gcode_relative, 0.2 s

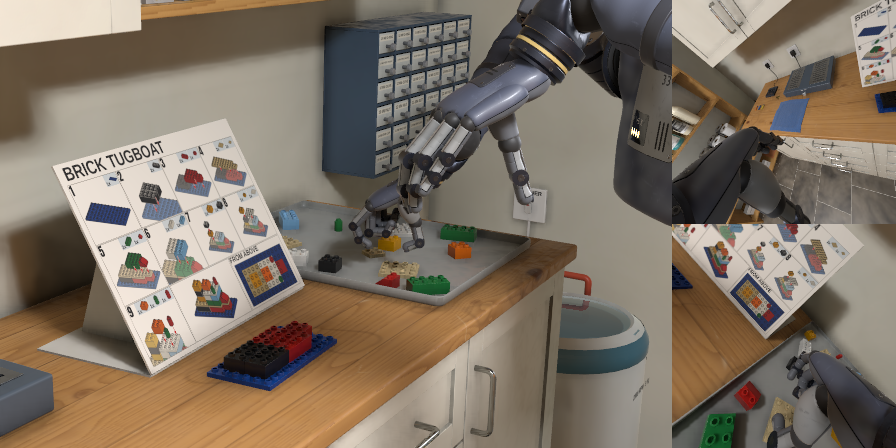R 356 -425 54, 0 0 -100, 92 -39 0, 32, tips 15 14 108, 15 80 109, 7 43 74, -10 40 66, -22 40 59. L 460 283 329, 0 0 -100, -100 0 0, 96, tips 15 12 123, 21 -106 124, 4 -106 125, -13 -107 122, -28 -104 102. Camera 800 1291 589, -20 -94 -27, -98 20 2

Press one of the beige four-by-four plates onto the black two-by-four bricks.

T1 G91 G1 X-20.8 Y-27.3 Z-4.8 A-0.1 B0.0 C1.3 S32.4
